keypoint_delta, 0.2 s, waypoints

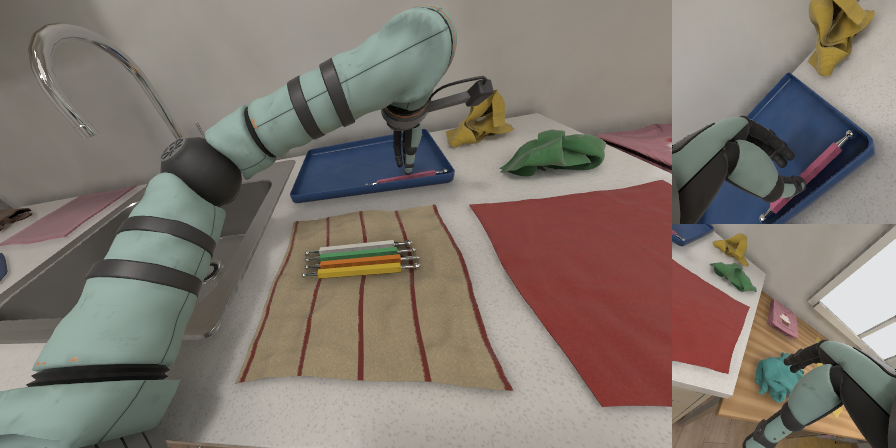R 401 73 -52, 0 100 0, 50 0 87, 81, tips 13 -10 103, 18 89 104, 3 90 105. L 92 209 398, 0 100 0, -1 0 -100, 21, tips 12 -22 105, 17 -56 105, 4 -56 106. Base. Head 32 20. Camera 1158, -13 63 77, 98 21 0

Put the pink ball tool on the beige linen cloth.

R500500500 L500503501501499495501499504t500500500i500500500m500500500 B500500500 E499501
